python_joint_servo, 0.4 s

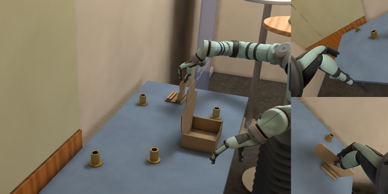R joints 63 64 -42 112 87 -116 112, 547 -268 135, 1 0 -100, 92 -39 1, 1, tips 13 33 104, 18 46 106, 3 47 105. L joints 10 123 -21 112 95 -23 56, 481 450 160, 17 -17 -97, -96 -23 -13, 81, tips 13 10 103, 18 -89 104, 3 -90 105. Torso joints 230. Base. Camera 765 1458 832, -2 -91 -42, -100 0 4
right.servo_j([1.103, 1.124, -0.726, 1.947, 1.510, -2.016, 1.961])
right.gripper.move(0.001)
right.move_thumb(0.013, 0.033, 0.104)
right.move_index(0.018, 0.046, 0.106)
right.move_middle(0.003, 0.047, 0.105)
left.servo_j([0.172, 2.140, -0.360, 1.955, 1.663, -0.394, 0.983])
left.gripper.move(0.081)
left.move_thumb(0.013, 0.010, 0.103)
left.move_index(0.018, -0.089, 0.104)
left.move_middle(0.003, -0.090, 0.105)
torso.move(0.230)
base.move(0.000, 0.000, 0.000)

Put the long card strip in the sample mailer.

right.servo_j([1.264, 1.035, -0.913, 2.138, 1.694, -2.253, 2.396])
right.gripper.move(0.000)
right.move_thumb(0.013, 0.035, 0.103)
right.move_index(0.018, 0.044, 0.105)
right.move_middle(0.003, 0.046, 0.105)
left.servo_j([0.172, 2.140, -0.361, 1.955, 1.664, -0.393, 0.982])
